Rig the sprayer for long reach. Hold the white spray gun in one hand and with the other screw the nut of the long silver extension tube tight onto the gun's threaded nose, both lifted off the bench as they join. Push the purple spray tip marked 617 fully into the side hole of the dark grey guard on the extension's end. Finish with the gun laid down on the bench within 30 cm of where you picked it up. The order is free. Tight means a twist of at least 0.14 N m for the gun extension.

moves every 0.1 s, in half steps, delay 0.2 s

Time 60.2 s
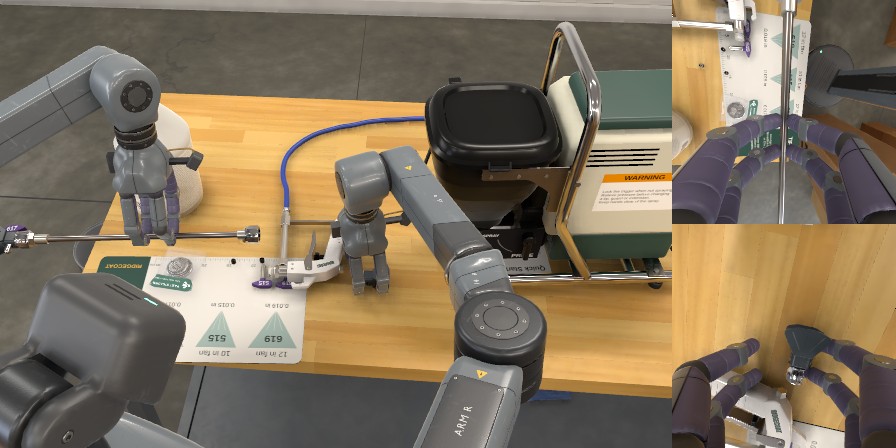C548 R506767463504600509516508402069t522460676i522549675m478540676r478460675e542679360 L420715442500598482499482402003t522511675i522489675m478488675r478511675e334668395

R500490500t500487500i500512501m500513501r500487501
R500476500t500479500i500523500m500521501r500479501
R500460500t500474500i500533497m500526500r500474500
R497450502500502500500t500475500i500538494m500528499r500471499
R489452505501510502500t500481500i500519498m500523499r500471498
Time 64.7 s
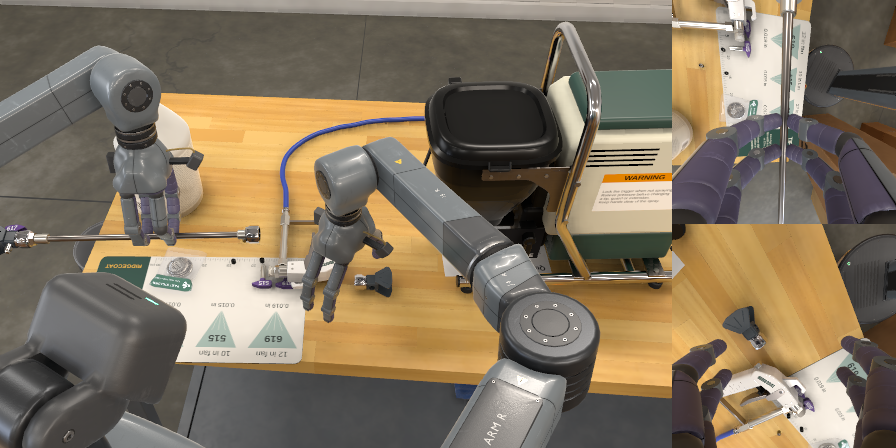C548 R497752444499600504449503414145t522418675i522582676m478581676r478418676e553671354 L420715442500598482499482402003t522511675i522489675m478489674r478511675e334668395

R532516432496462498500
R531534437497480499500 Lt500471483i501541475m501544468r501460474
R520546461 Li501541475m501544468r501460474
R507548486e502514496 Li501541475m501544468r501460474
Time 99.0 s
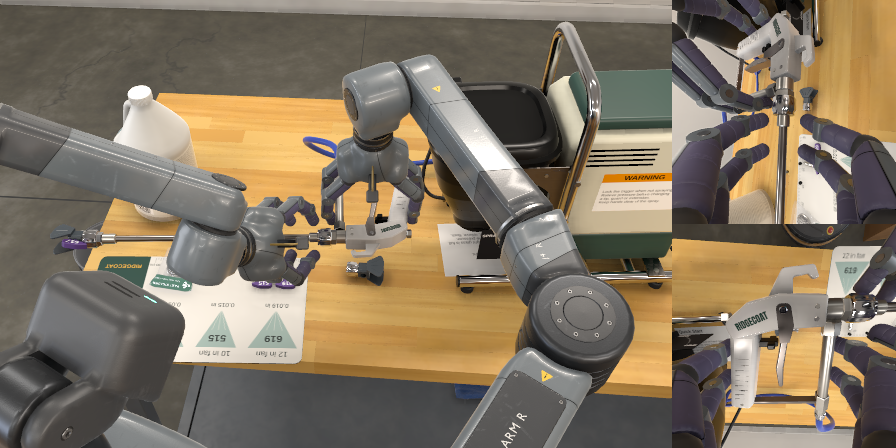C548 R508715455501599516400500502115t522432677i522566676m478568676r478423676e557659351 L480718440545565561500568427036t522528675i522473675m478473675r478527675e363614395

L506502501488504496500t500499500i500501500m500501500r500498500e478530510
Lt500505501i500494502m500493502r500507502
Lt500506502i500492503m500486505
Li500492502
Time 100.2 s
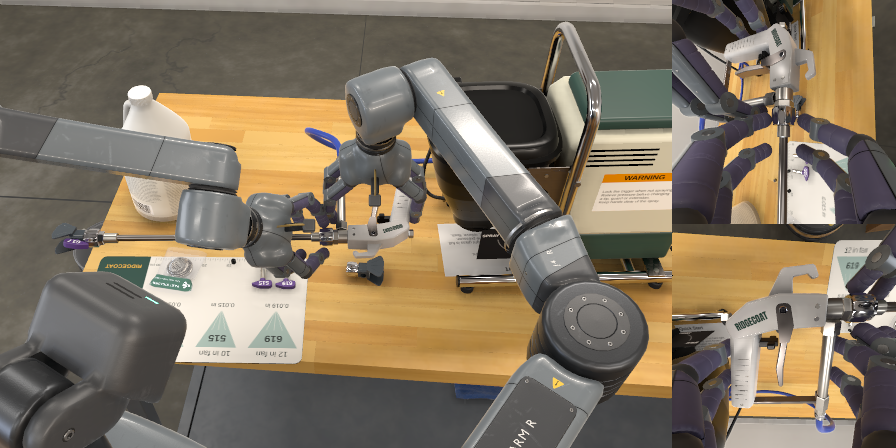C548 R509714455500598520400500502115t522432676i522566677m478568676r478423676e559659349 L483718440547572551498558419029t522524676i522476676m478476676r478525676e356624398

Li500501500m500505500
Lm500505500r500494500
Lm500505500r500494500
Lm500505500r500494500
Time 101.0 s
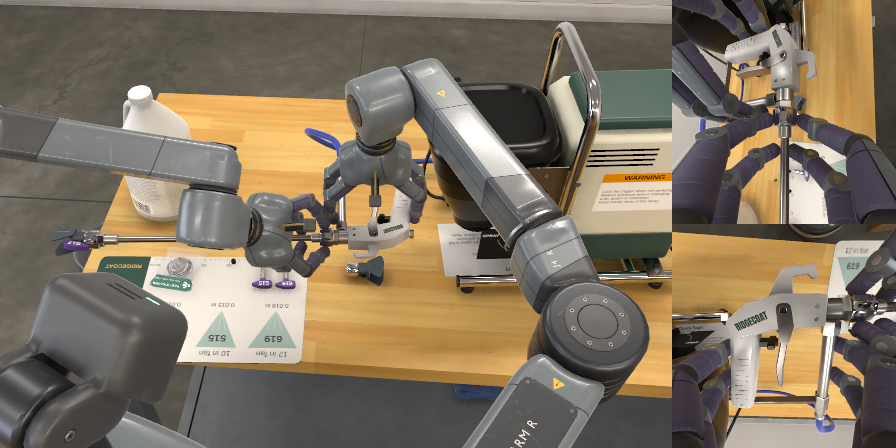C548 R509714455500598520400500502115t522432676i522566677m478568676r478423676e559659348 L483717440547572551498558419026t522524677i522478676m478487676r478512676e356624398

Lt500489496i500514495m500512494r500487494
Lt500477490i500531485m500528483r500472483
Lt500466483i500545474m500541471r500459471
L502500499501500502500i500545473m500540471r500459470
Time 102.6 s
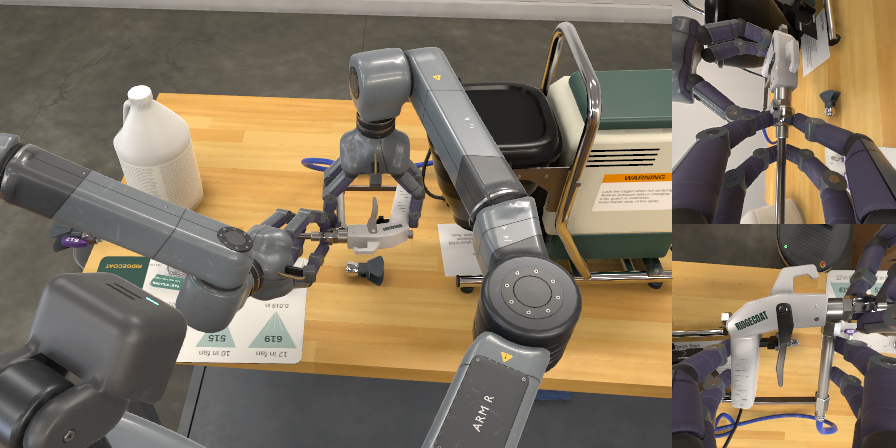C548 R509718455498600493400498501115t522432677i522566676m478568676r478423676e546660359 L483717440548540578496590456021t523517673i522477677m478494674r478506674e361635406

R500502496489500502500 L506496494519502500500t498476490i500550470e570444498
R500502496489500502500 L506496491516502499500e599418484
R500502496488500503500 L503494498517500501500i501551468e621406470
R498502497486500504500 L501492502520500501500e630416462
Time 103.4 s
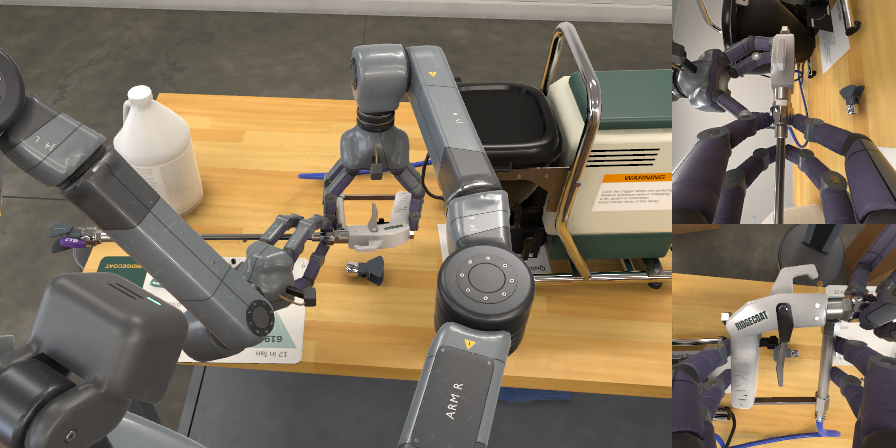C548 R509720455498598481400498499115t522432677i522566676m478568676r478423676e535661364 L483717441549521585496598478020t523517673i522477678m478494674r478506674e396612400

hold
hold
Lt499483493i501537480m500529482r500470482
Lt500495498i500512496m500509496r500491496
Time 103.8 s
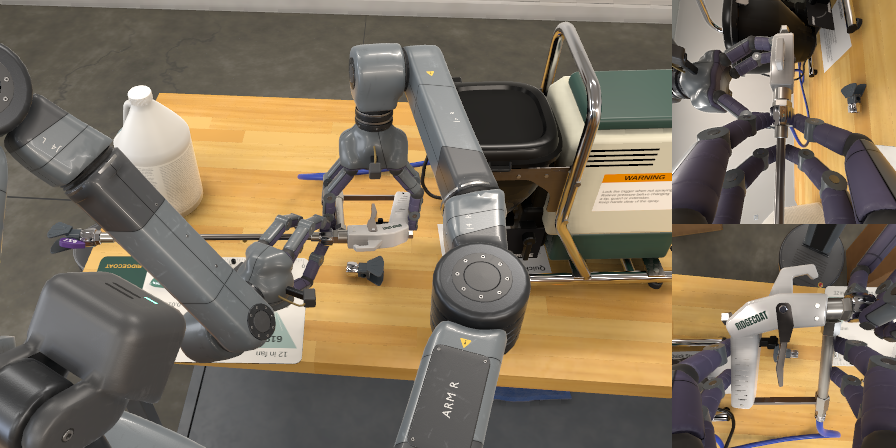C548 R508720455498598480400498499115t522432677i522566676m478568676r478423676e534661365 L483717441549521585496598479020t523517673i522477678m478494674r478506674e399611399

L501494497t500501500i500499500m500499500r500501500
R499498498 Lt500502500i500498500m500498500r500502500
L499496498504500500500t500503500i500497499m500497499r500503499
Lt500503500i500497499m500496500r500504500
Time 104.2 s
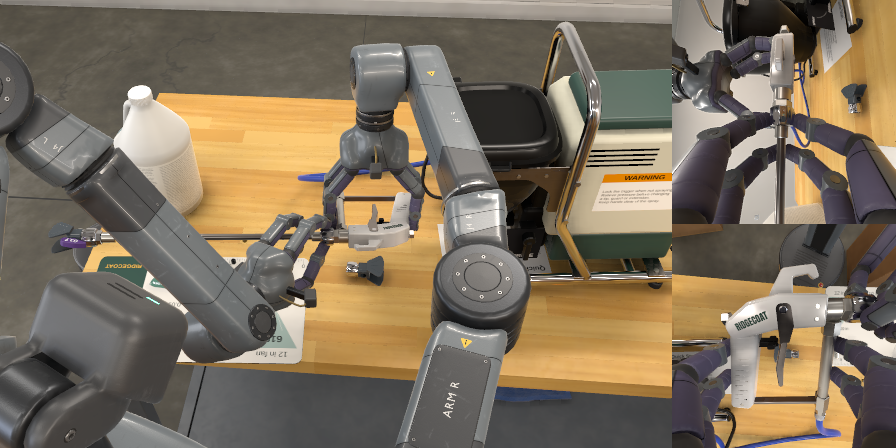C548 R509720454499598480400498499115t522432677i522566676m478568676r478423676e534661365 L483717441549520585496598479024t523519674i522476678m478492675r478508675e399611399

L496498498497500499500t500515501i500490499m500479501r500522501
R500494496499502506500 L494496494488500500500t499519502i500492499m500479502r500522502
L487494491483498499500i500495499m500482501
L481492486478498500500t500503501r500509500
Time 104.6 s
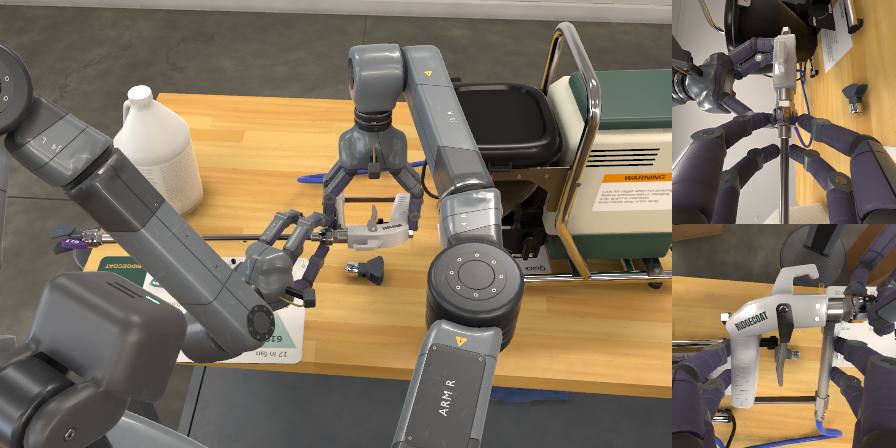C548 R509721455499598479400499500115t522432677i522566676m478568676r478423676e533661365 L483716440549521585496598478040t523529674i522470677m478481675r478519675e399610399

L479490482474500500500t500495500m500496500
L475486480469498501500t500493500
L471480478465498501500t500495500e403476453
R501496497 L470474476465498501500e383494454
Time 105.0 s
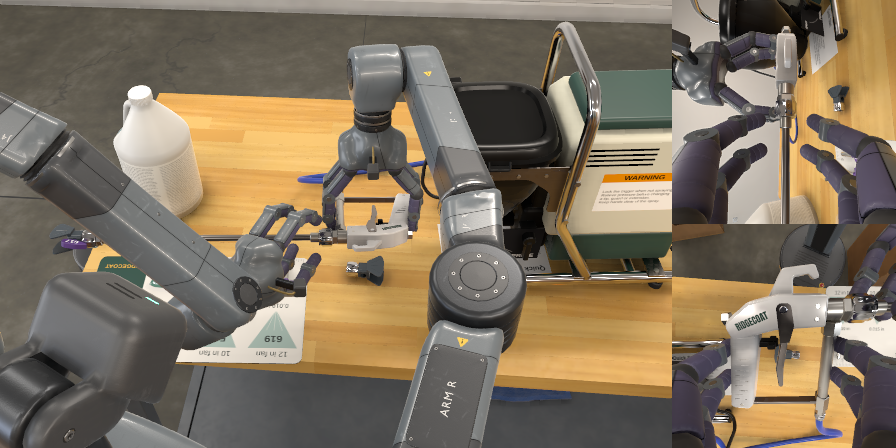C548 R509721454500598479400500500115t522432677i522566676m478568676r478423676e533661365 L479715437548536580496592461050t522536676i522467676m478468676r478532676e388606394

R497502492500502504500 L474474479468498499500e375524471
R493508485503502505500 L478476484471500500500e374556489
R491512482503504505500 L478476488474500500500e378574495
R489520476506506506500 L476474489474498500500e387588494
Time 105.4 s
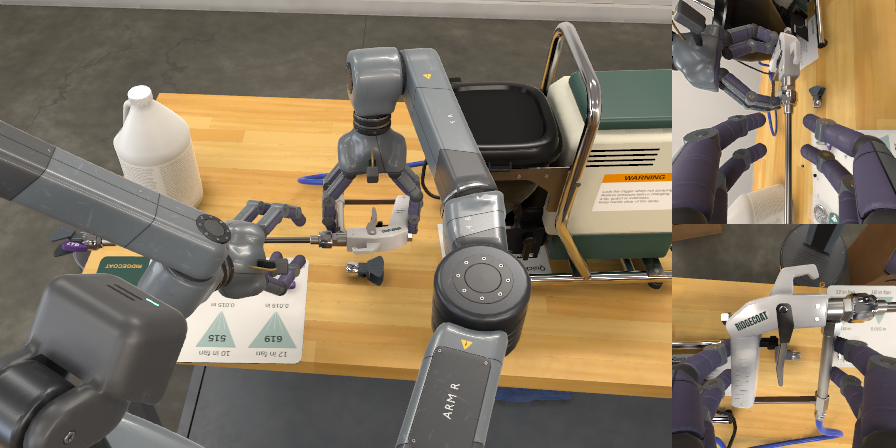C548 R508722453500598480400500501115t522432677i522566676m478568676r478423676e534662364 L473711432547554570497580440046t522532676i522467676m478468676r478532676e364605386

R486530466512508504500 L475468490471498500500e400592488
R482538457517510504500 L474464488469500501500t500508500i500493499m500492500r500508500e415590486
R477544450521510503500 L473460491469500501500t500516500i500484500m500484500r500516500e432588487
R477552450521512503500 L471460495469500501500t500523500i500477500m500476500r500523500e447580489
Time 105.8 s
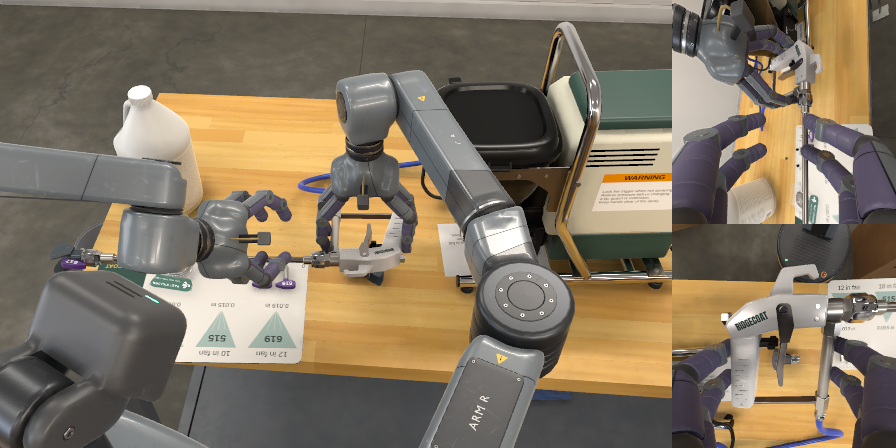C548 R506729448502599489400502505115t522432677i522566676m478568676r478423676e545664359 L467705430547567558498566425046t522532676i522467676m478468676r478533676e339623384

R481558455521512503500 L474464500472498501500t500525500i500474500m500474500r500526500e465564497
R484562465517510504500 L478470502477498501500e481546500
R488566474510506505500i501449493m501445494r501570494 L482478505481500500500e487532499
R493558485504504507500 L488484503488500500500t500503500e492516498
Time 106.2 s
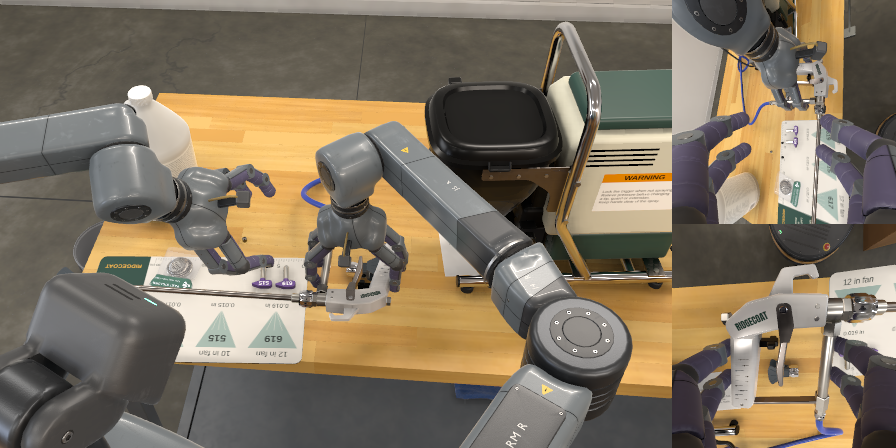C548 R501743439505600506401504514115t522432677i522566676m478568676r478423676e559668350 L462696428546578542499549413097t522559676i522442677m478442676r478558676e327640381

R496544493i501450493m501445494r501570494 Le498504501
R498526497 Lm500499500
R501508497
hold
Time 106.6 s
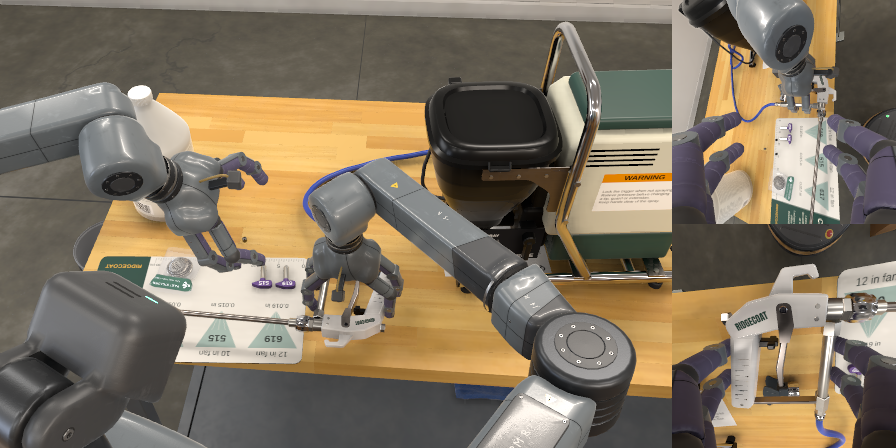C548 R500755436506599510401505516115t522432677i522566676m478568676r478423676e561672347 L460694429546581537498542409109t522564676i522436676m478436676r478564676e326644381

hold
hold
hold
R499510498501500509500
R501526497500500512500i501450493m501445494r501570494
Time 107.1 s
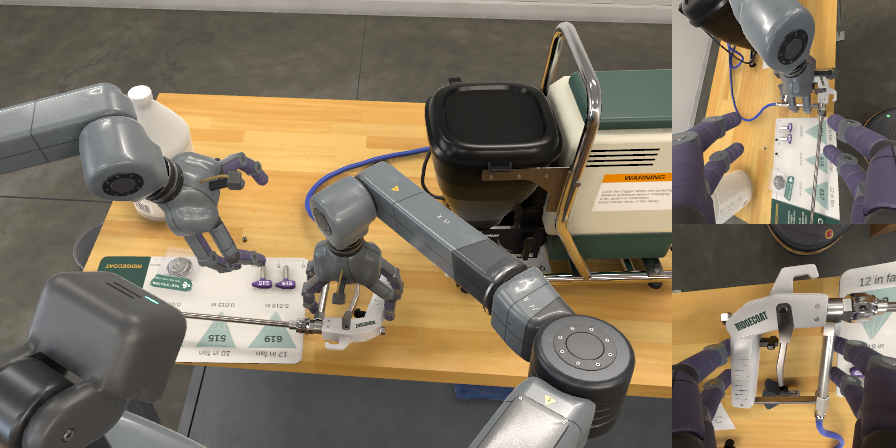C548 R500756436506599510401504516115t522432677i522566676m478568676r478423676e561673348 L460694429546581537498542409109t522564676i522436676m478436676r478564676e326644381

R501534497i501450493m501445494r501570494
R500530500501502509500i501450493m501445494r501570494
R499520498501502509500i501450493m501445494r501570494
R499510498i501450493m501445494r501570494
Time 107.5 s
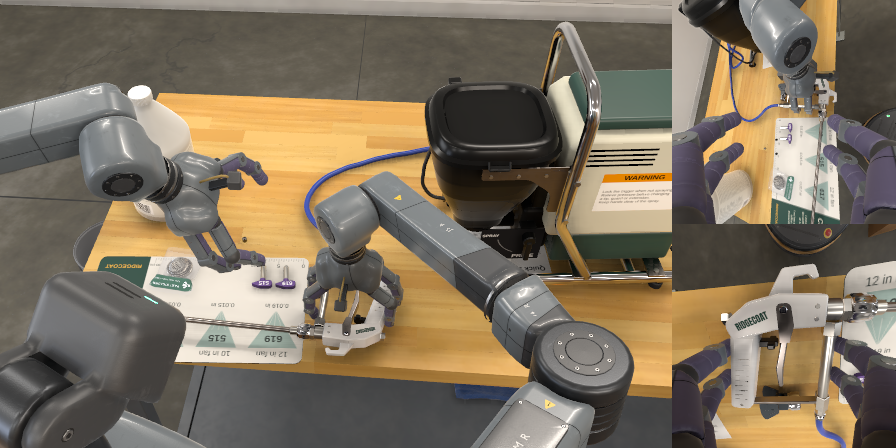C548 R500762436504599510401502516115t522432677i522566676m478568676r478423676e561676347 L460694429546581537498542409109t522564676i522436676m478436676r478564676e326644381

R501506497i501450493m501445494r501570494
R501506497i501450493m501445494r501570494
Ri501450493m501445494r501570494
R499498498i501450493m501445494r501570494
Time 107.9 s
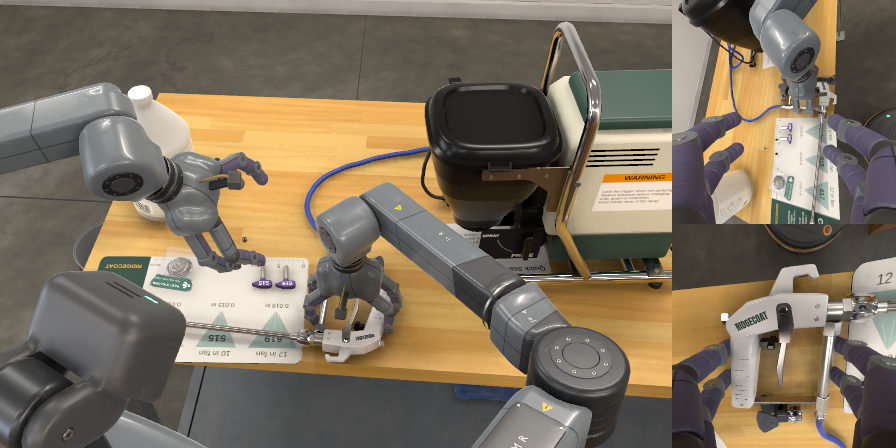C548 R500767436504599511401502517115t522432677i522566676m478568676r478423676e561678347 L460694429546581537498542409109t522564676i522436676m478436676r478564676e326644381

Ri501450493m501445494r501570494
Ri501450493m501445494r501570494
R499502498499500498500t500522500i501461497m501458498r501554499
Rt500508501i500487501m500486501r500518503
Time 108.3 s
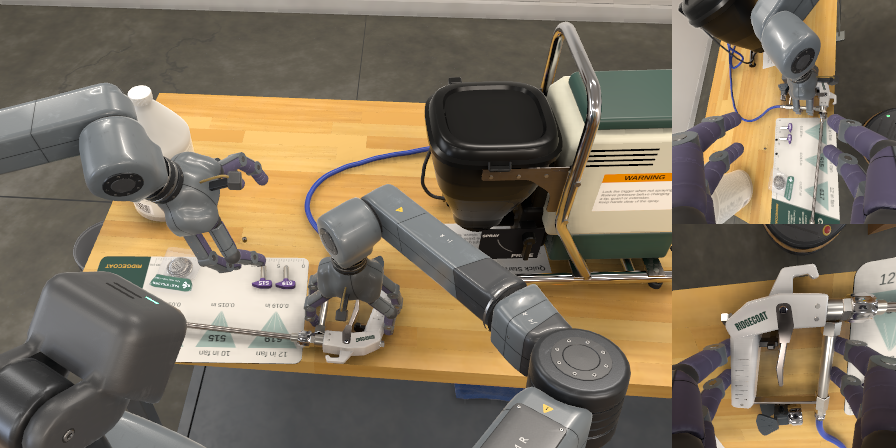C548 R500767436503599511401501517115t522432677i522566676m478568676r478423676e561679347 L460694429546581537498542409109t522564676i522436676m478436676r478564676e326644381

Rt500499500i500501500m500501500r500499500
Rt500498500i500502500m500502500r500498500
Rt500497500i500503500m500503500r500498500
R499502498500500500500t500497500i500504501m500504501r500497501
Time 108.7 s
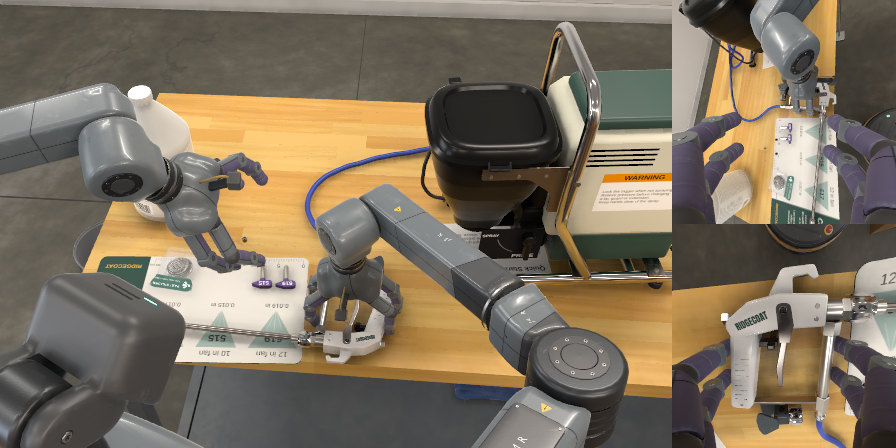C548 R500767436504599511401502517118t522430677i522567676m478569676r478422676e561679347 L460694429546581537498542409109t522564676i522436676m478436676r478564676e326644381

Rt500490500i500516500m500512500r500492500
Rt500489499i500518499
Ri500517498r500496500
Ri500507498r500501500
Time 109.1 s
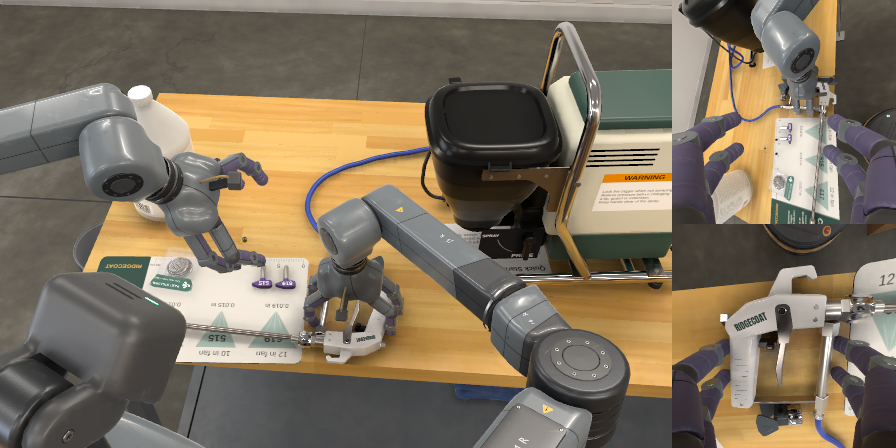C548 R500767436503599511401501517129t522425676i522573677m478575677r478417676e561679347 L460694429546581537498542409109t522564676i522436676m478436676r478564676e326644381

R498500501i500507498r500504500
Rr500505500
R496498500t500497501i500510498m500504500r500499500
R497488499t500496501i500512497m500505500r500496500
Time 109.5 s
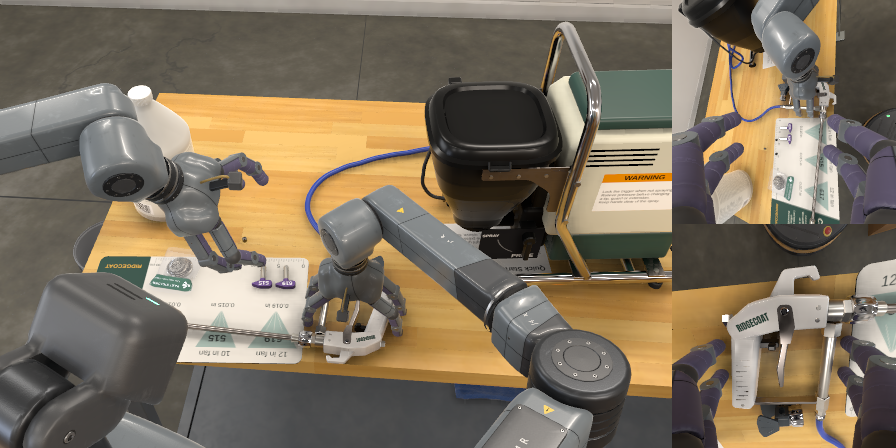C548 R500767436503599511401501516147t522416675i522582677m478583676r478414676e561679347 L460694429546581537498542409109t522564676i522436676m478436676r478564676e326644381

R498476501i500513496r500496500
R497464502i500512496
R500456500i500499500
R502444496i500495502
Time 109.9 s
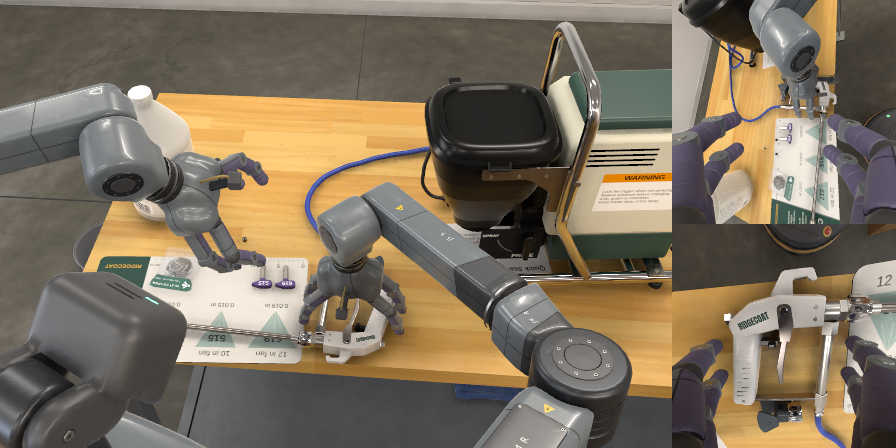C548 R500765436503599511401501516151t522412676i522591675m478588676r478412676e561678347 L460694429546581537498542409109t522564676i522436676m478436676r478564676e326644381

R505434490i500494502
R510426479
R517422470
R521430463i500499500
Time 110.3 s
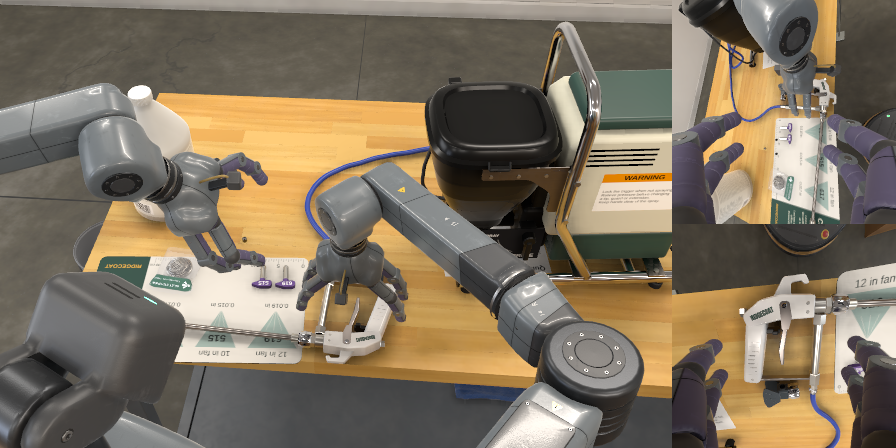C548 R500753435503599511401501517151t522412676i522590675m478588676r478412676e563673345 L460694429546581537498542409109t522564676i522436676m478436676r478564676e326644381

R520440461
R517456468
R510470479e514482481
R505486490e506484491
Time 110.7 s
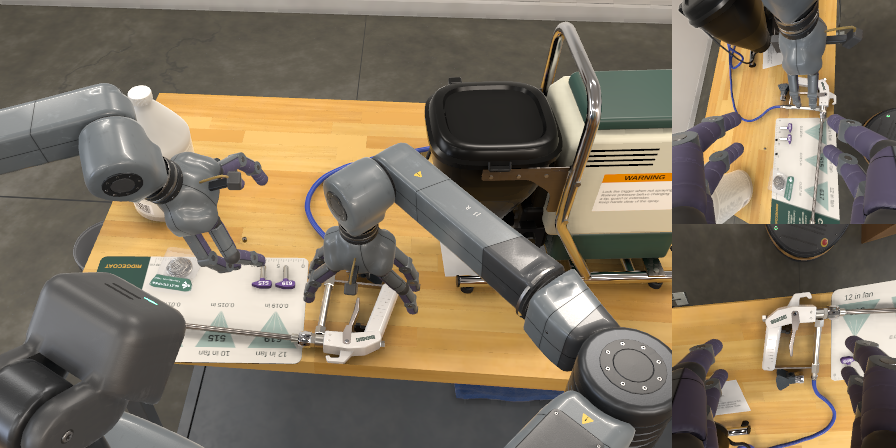C548 R504738428503599511401501517151t522412676i522588676m478588676r478412676e570667338 L460694429546581537498542409109t522564676i522436676m478436676r478564676e326644381

Re500496500
hold
hold
hold
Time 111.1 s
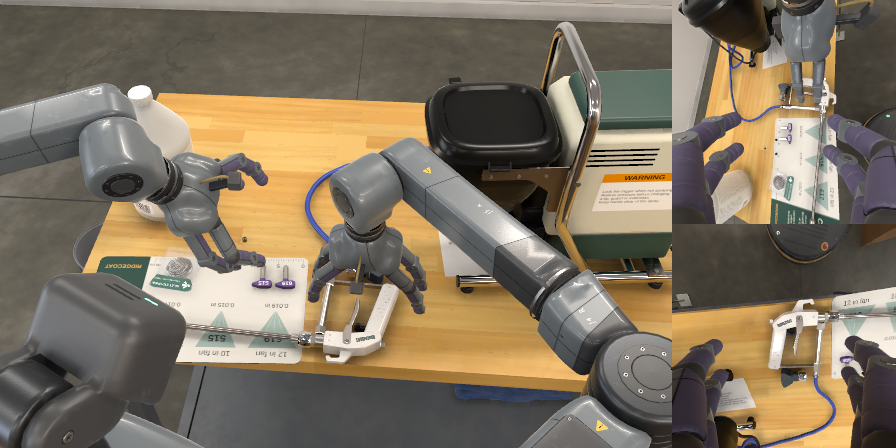C548 R506734425503599511401501517151t522412676i522588676m478588676r478412676e571664336 L460694429546581537498542409109t522564676i522436676m478436676r478564676e326644381

hold
hold
hold
hold
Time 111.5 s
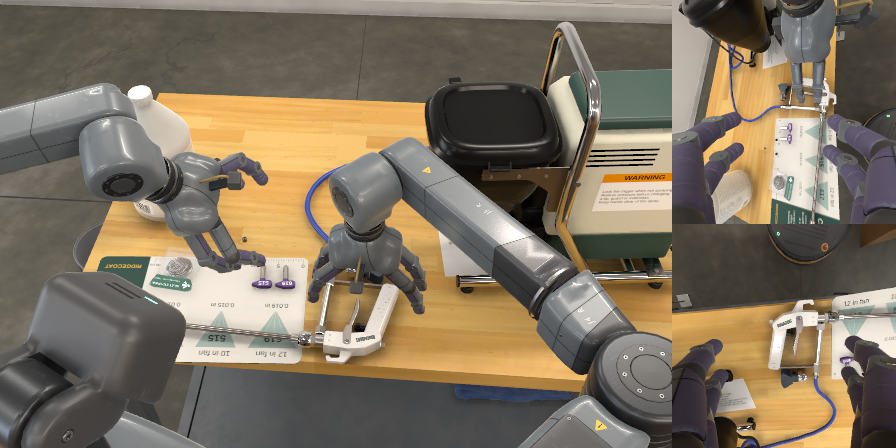C548 R506734425503599511401502517151t522412676i522588676m478588676r478412676e571665336 L460694429546581537498542409109t522564676i522436676m478436676r478564676e326644381

hold
hold
hold
hold
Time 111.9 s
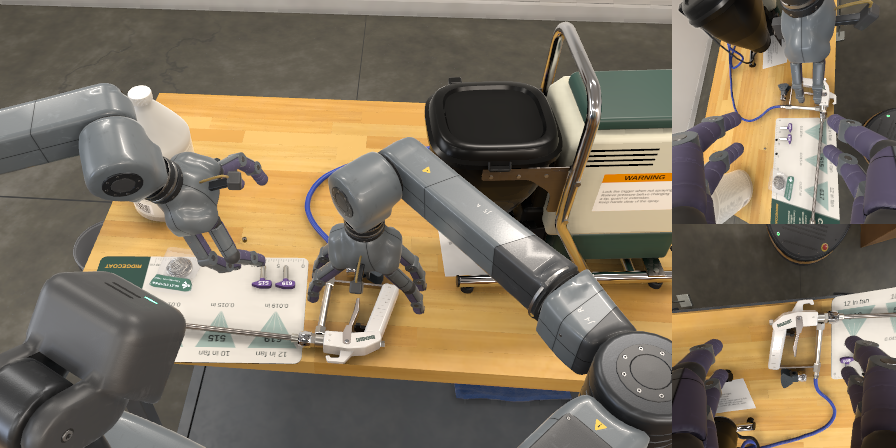C548 R506734425503599511401502517151t522412676i522588676m478588676r478412676e571665336 L460694429546581537498542409109t522564676i522436676m478436676r478564676e326644381

done
